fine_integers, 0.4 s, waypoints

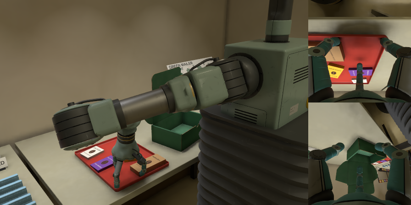R 338 -298 950, 29 38 -88, -28 91 30, 84, tips 0 -50 147, 43 25 146, -43 25 147. L 362 325 808, 15 0 -99, -50 86 -7, 98, tips 0 62 146, 53 -29 147, -42 -24 147. Base. Camera -339 762 1367, 72 -60 -33, -65 -76 -3
33812,-29783,94954,-3160,27302,5049,8376,0,-4978,14657,4296,2497,14643,-4329,2536,14691,36197,32491,80775,-7822,28900,-530,9837,0,6239,14621,5317,-2901,14652,-4221,-2408,14680,0,0,0

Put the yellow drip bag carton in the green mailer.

33812,-29783,94954,-3161,27294,5051,8412,0,-4971,14649,4288,2515,14690,-4317,2539,14698,40007,29254,83775,-10236,28530,-517,10626,0,6217,14602,5181,-2951,14666,-5078,-2916,14644,19,27,-1
